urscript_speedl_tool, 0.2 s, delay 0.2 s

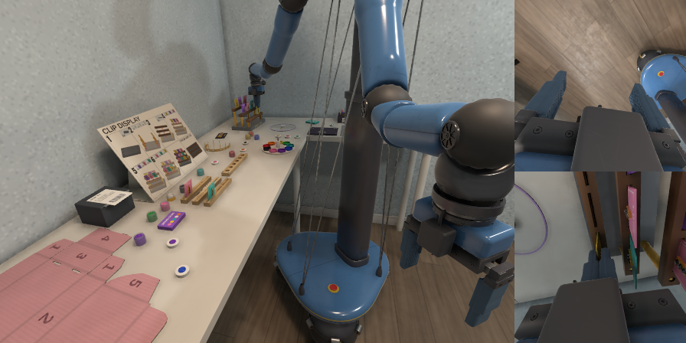R -24 352 1747, 0 100 0, -92 0 40, 5. L 239 327 277, 0 100 0, -34 0 94, 94. Base. Camera 473, -3 43 90, 100 7 0

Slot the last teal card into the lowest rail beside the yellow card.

speedl(in_tool([0.001, 0.025, 0.001, 0.00, 0.00, 0.00]), a=5) # right
rq_move(235) # right
speedl(in_tool([0.000, 0.000, 0.000, 0.00, 0.00, 0.00]), a=5) # left
rq_move(0) # left
set_base([0.000, 0.000, 0.00])
